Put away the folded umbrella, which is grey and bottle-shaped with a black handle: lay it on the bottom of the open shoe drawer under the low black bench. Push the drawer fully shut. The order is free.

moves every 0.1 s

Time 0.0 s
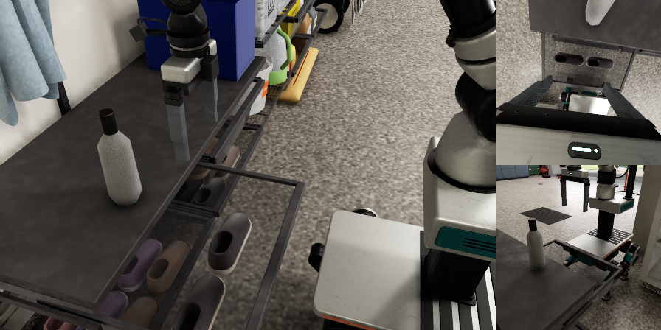C538 R474615420500600500530500595128e558516418

hold
R499502501500500502500
R496504503501499504500
R491509507502498509500
R486515512503497515500
R480521517504496522500
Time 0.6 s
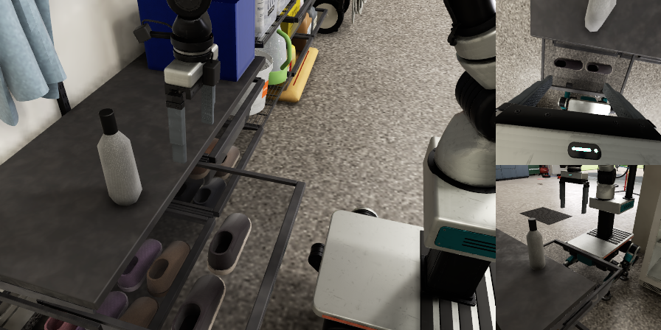C538 R471617422491600502529501596128e560515418

R475525522505495528500
R472528524506494532500
R470529526507493534500
R470528526507493535500
R471527526507493535500
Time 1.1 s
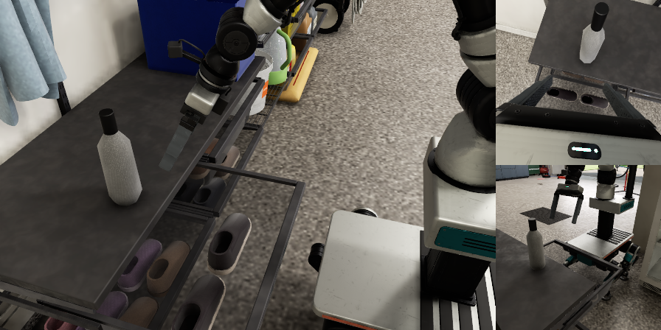C538 R459629431449586506519504598128e564512421

R472526526507494535500
R473526525507494535500
R475523522506494533500
R479520520505494529500
R485515515504495523500
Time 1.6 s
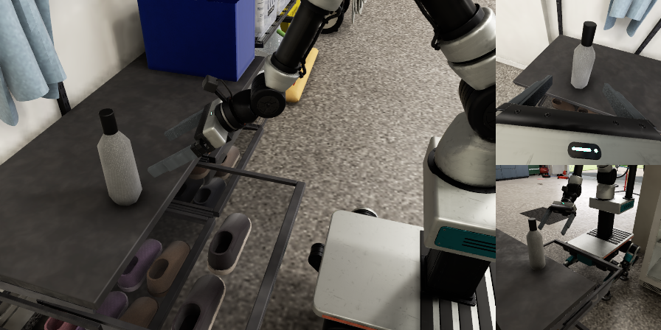C538 R448640441415552506508502600128e548525430

R490511511503497517500
R494506506502499511500
hold
R499501501500500502500
hold
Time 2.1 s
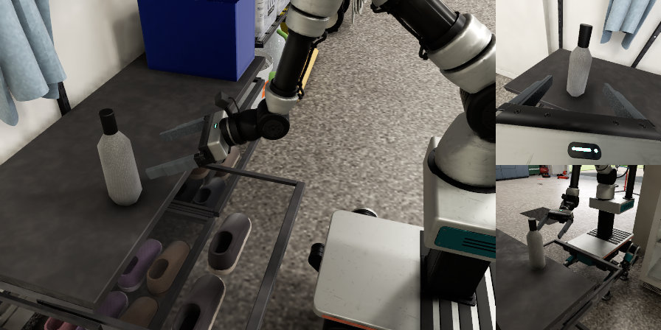C538 R445643444407537505505500600128e541533434

hold
R499501500
R494503500
R487506501
R474510502
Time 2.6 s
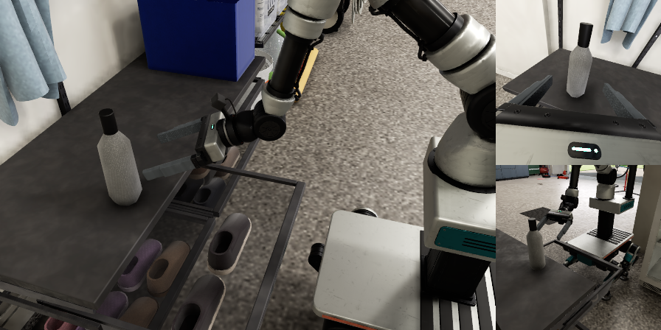C538 R443644444407537505505500600128e540535434

R464515503
R456518503
R454519502
R458517502
R465514502
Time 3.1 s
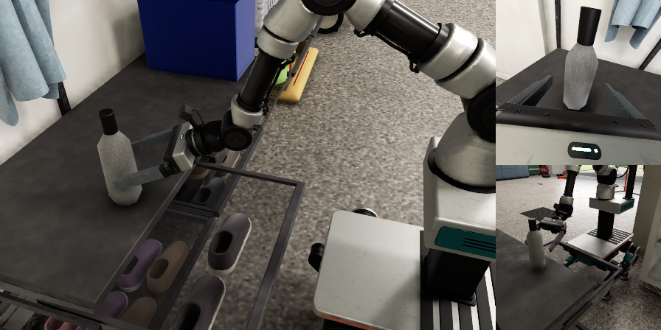C538 R425651445407537504505500600128e532546435

R476510502
R485506501
R493503500
hold
hold
hold
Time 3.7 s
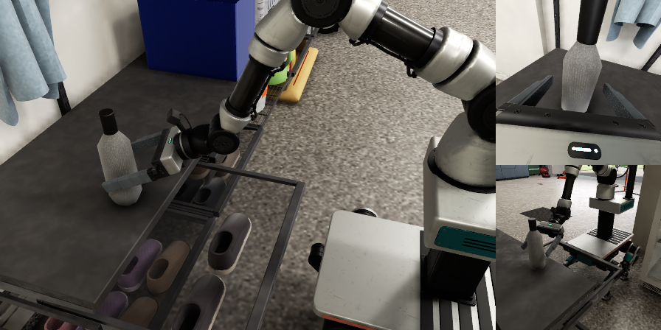C538 R419653445407537505505500600128e529551435

R500500500500500500460
R500500500500500500460
R500500500500500500460
R500500500500500500460
R500500500500500500460
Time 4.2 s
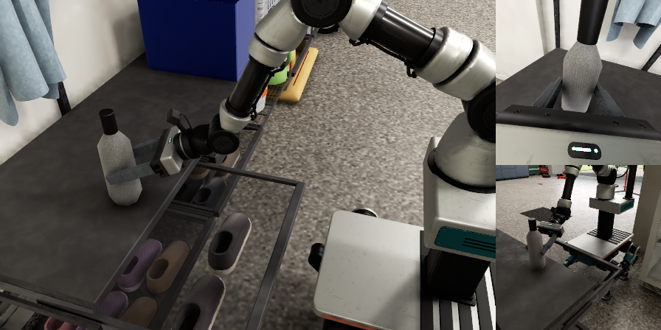C538 R419653445407537505505500600075e529551435

R500500501500500500490
R501498500501500500490
R502495500501499499490
R505489499502499498500
R508481497504498496500
R514477495507496494500
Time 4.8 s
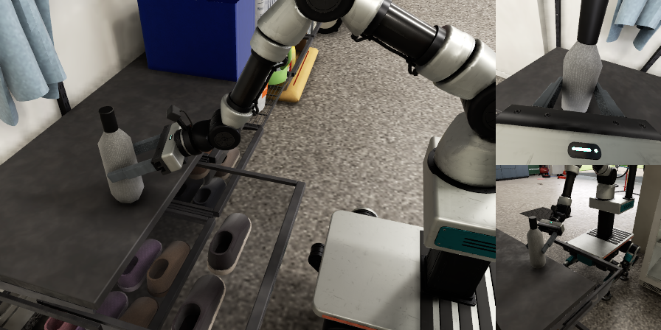C538 R421651445408540504504498600075e531547434

R522477492510494490500
R529483490513491487500
R535491488516489483500
R540500488519488481500
R544507487521487479500
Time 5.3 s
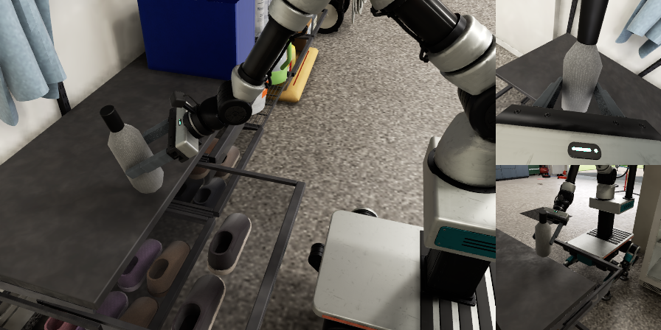C538 R433645441417556503488479597075e541532428

R545513487522486478500
R544517488523486477500
R540522489523486476500
R535526491523486477500
R530533494522486477500
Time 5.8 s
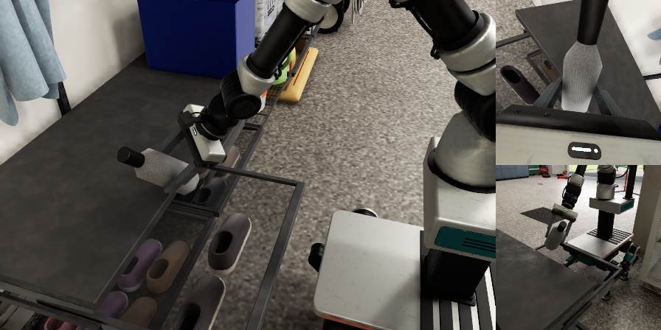C538 R451652436439578511459457580075e545526415

R526538496522486477500
R522541498523486477500
R520542499523486477500
R518542500523486477500
R517541500522487478500
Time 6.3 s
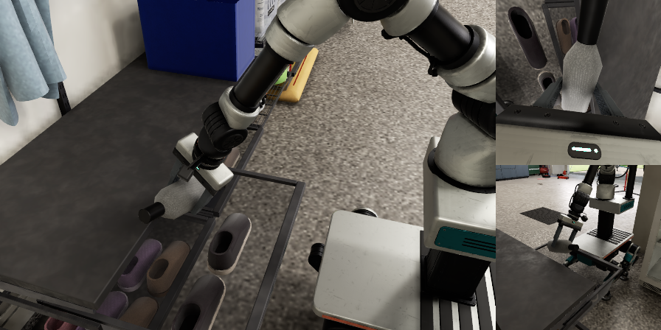C538 R461670436464589529429454553075e538537400

R515538500520488480500
R513532500517489483500
R510524500513491487500
R508516500509494491500
R505510500506497494500
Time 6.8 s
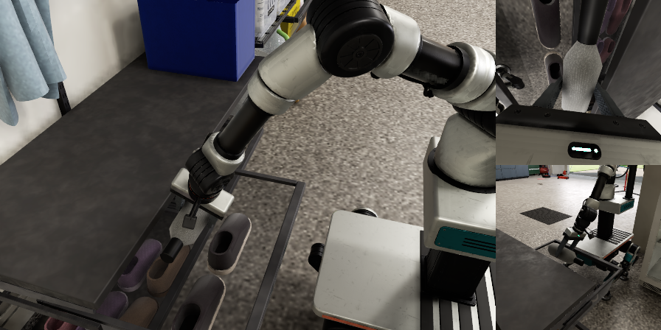C538 R466683436479586546412463531075e532551390

R502504500503498497500
hold
hold
hold
R498506501
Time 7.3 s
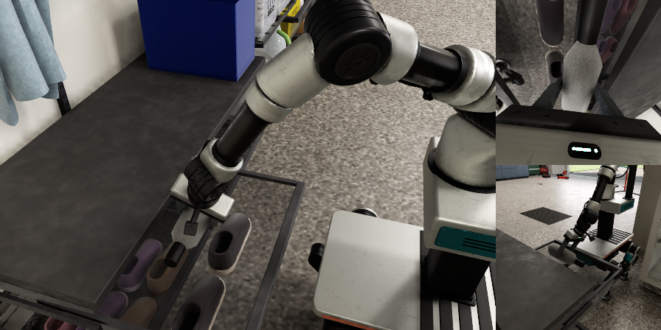C538 R466684436481586548411465528075e531553389

R495514502
R490530503
R485543505
R481553506
R479557507
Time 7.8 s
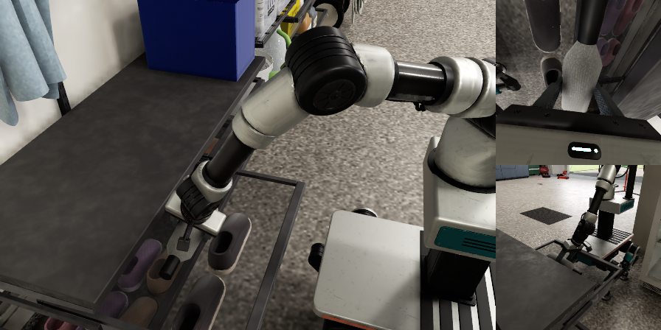C538 R461700438482586548411465529075e526566390

R479558506
R479556507
R480554506
R481551506
R483546505
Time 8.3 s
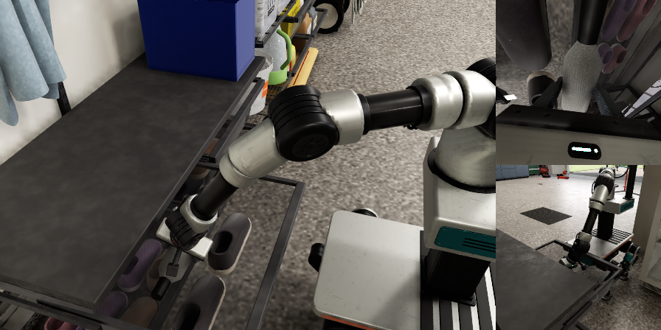C538 R452724440482586548411465529075e520592397

R485539504
R488529503
R492521502
R494514502
R497509501
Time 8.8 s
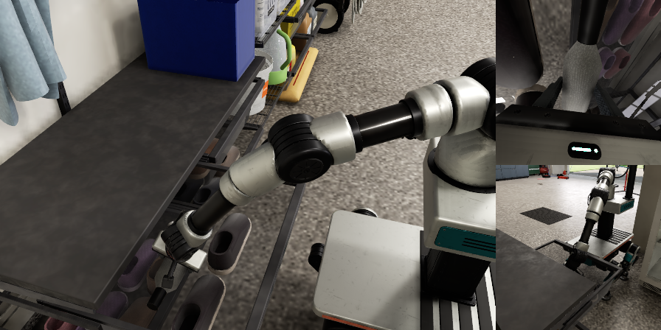C538 R448735442481586548411465528075e521608403

R498505500
R499503500
hold
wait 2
R500499500
hold
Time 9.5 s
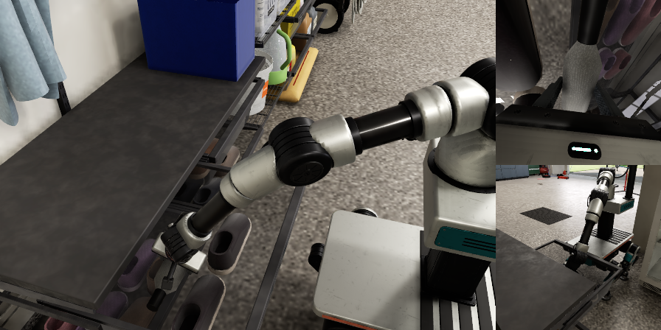C538 R448736442481586548411464528075e521610403

hold
hold
R500500500500500500512
hold
hold
hold
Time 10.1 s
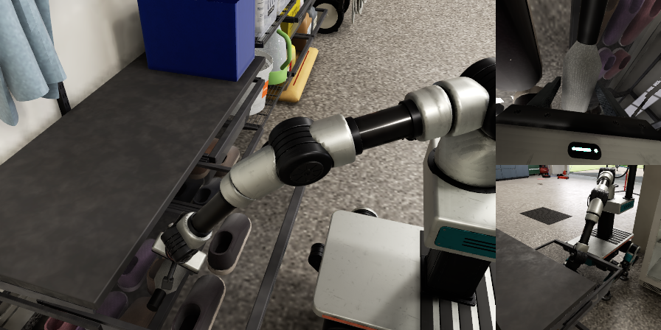C538 R448736442481586548411464528087e521610403

hold
R501497499
R503492498500501500500
R507482495499502501500
R513472491498504501500
R517461487497505502500
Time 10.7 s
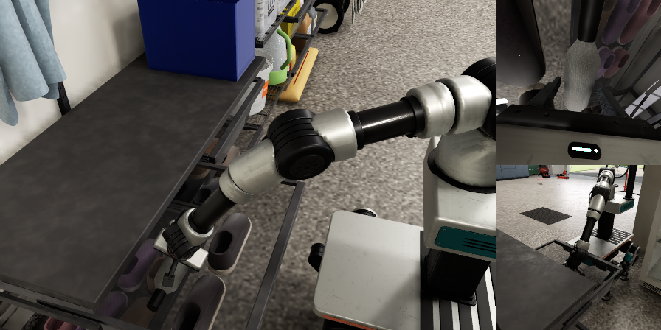C538 R450731440481586547412464530087e520603400

R521454485497507502500
R524448481495511503500
R527443479493516505500
R529440474490521506500
R532439470488525508500
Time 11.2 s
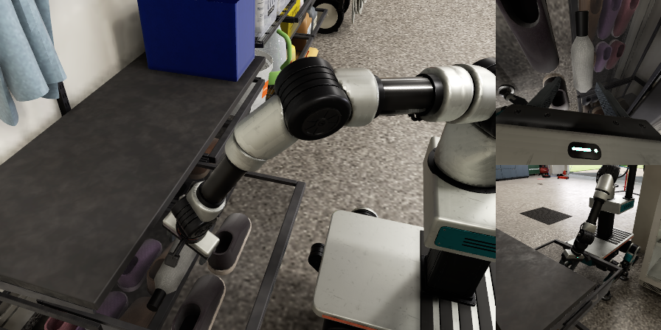C538 R460709432483589543421462548087e523575392

R536444464486529509500
R540453459485530509500
R545469453485531509500
R550483448485531509500
R555494443485531509500
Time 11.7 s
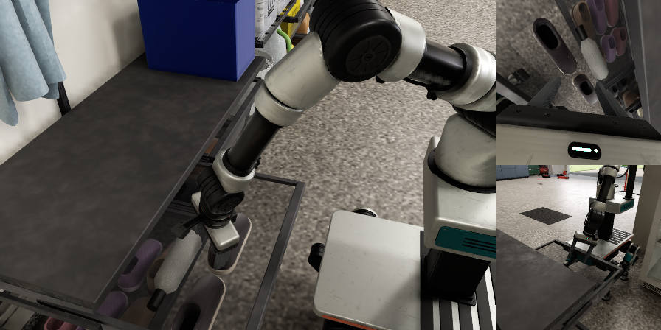C538 R477691415485594530455467583087e534549386

R557500441485531509500
R557502440485530509500
R556504441485530510500
R553507445486528509500
R547511451487527509500
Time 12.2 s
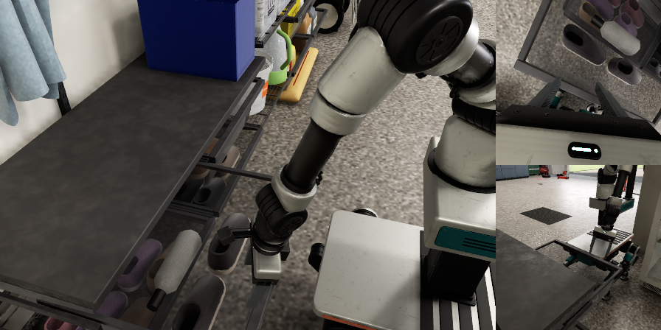C538 R501692390481597516500484599087e547541373

R536519463488523507500
R525527474490519506500
R512531487493514505500
R502529494495510503500
R493521500497505502500
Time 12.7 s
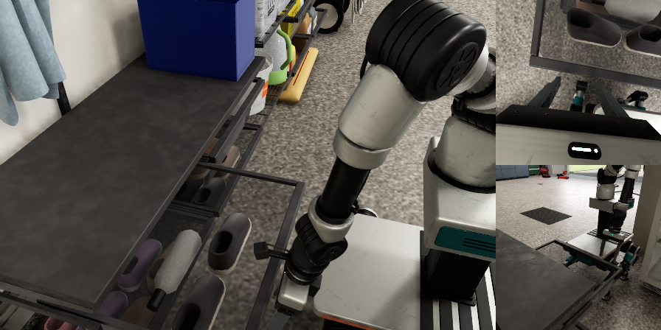C538 R512702379476597509528498596087e547548366

R487513504
R481507506500500502500
R473503509500500503500
R461501513501500505500
R450501517501500506500
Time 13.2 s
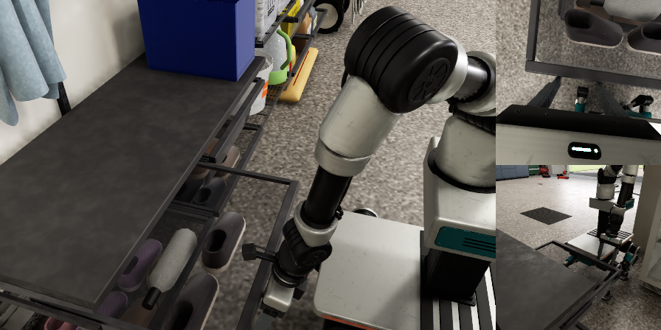C538 R503706382473596509530500595087e542552369

R441501520502500507500
R434501522503500507500
R431500523503500508500
R430500523503500509500
R430500523503500509500
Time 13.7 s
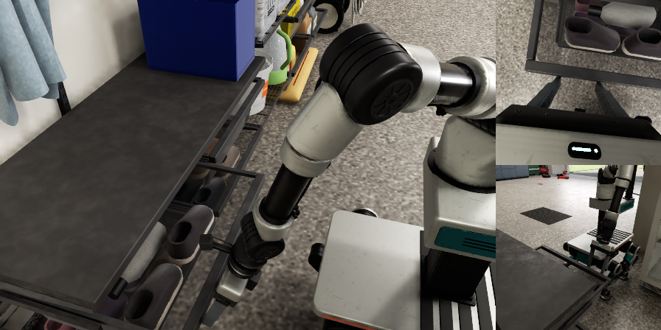C538 R476706390464592512530500595087e535559373

R431500523503500509500
R433500523502500509500
R437500521502500508500
R444499519502500507500
R453499516502500506500
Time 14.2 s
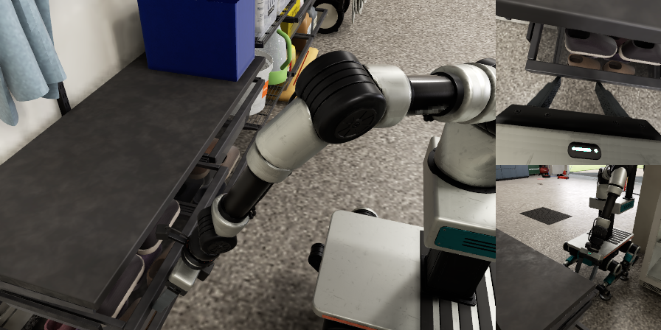C538 R449707399454587515530500595087e529571379

R464499512501500505500
R475500508
R484500505
R490500503
R494500502
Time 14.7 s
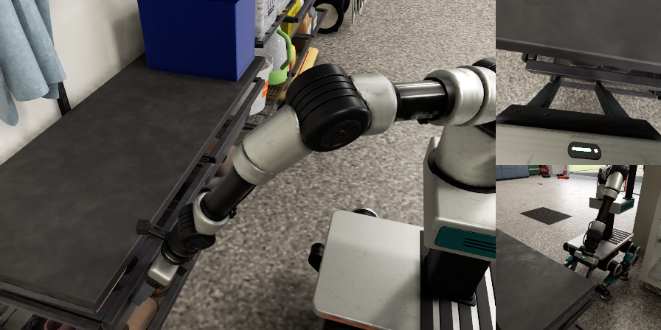C538 R438706403450585516530500595087e526576382

R495500501
hold
R496500501
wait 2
R500497500501500501540
R506494498501500501540
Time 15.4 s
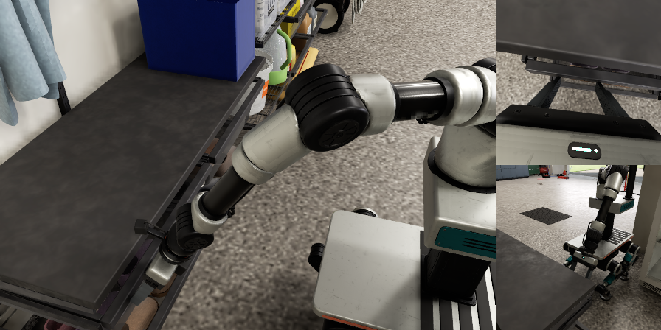C538 R438706403450585516530500595094e526576382

R517488495501500501534
R530484491
R540478486
R546474485500500500500
R546474485
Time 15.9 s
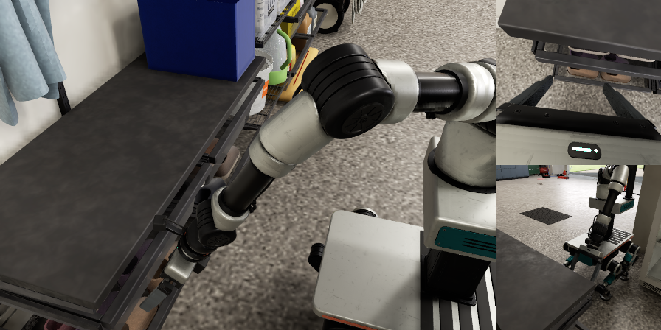C538 R449699399449585516530500595128e532565376

R542477487
R532483490
R521489493
R511494496
hold
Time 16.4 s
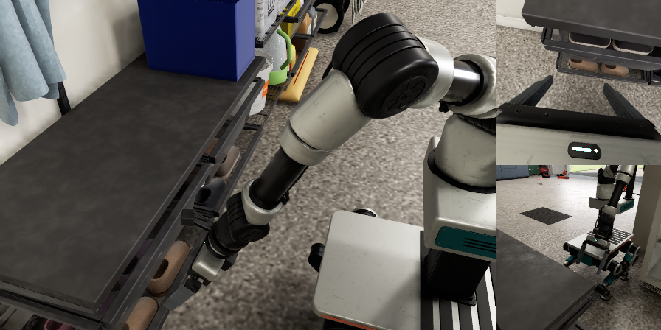C538 R462692395449585516530500595128e539555371

hold
hold
R500500500
hold
hold
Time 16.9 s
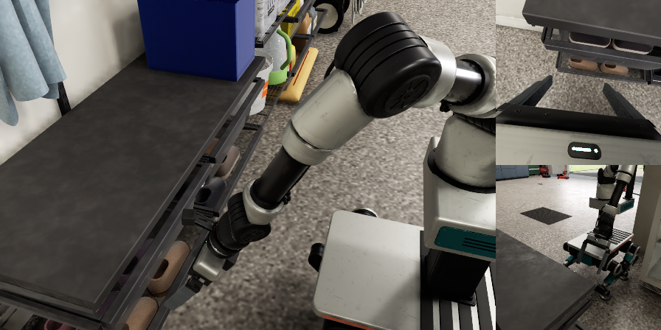C538 R463691395450585516530500595128e540554370

hold
hold
hold
hold
hold
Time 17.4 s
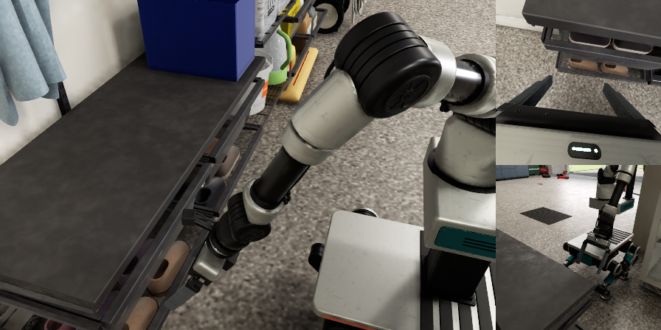C538 R463691395450585516530500595128e540554370

done
